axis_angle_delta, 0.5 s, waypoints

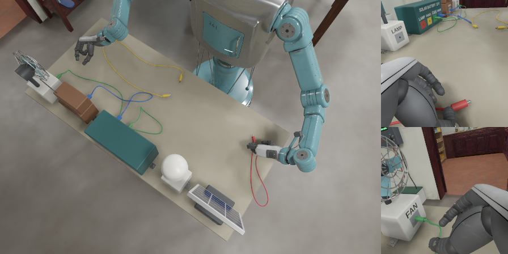R 582 -454 866, 79 0 -62, 0 -100 1, 12, tips 15 28 124, 15 67 126, 7 44 74. L 432 380 792, -43 -39 -82, -68 74 0, 13, tips 17 -27 106, 17 -67 108, 6 -43 74. Base. Camera 859 312 1841, -29 -18 -94, -57 82 1

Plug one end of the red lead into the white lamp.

right position: 0.0 0.0 0.0; rotation: 1.00 0.00 -0.01 0.1; gripper: 1.2; thumb: -0.1 0.0 0.0; index: 0.0 0.0 0.0; middle: 0.0 0.0 0.0
left position: -1.2 -1.7 -2.8; gripper: 0.8; thumb: 0.0 -0.4 0.0; index: 0.0 0.4 0.0; middle: 0.0 0.0 -0.1
base: 0.0 0.0 0.0
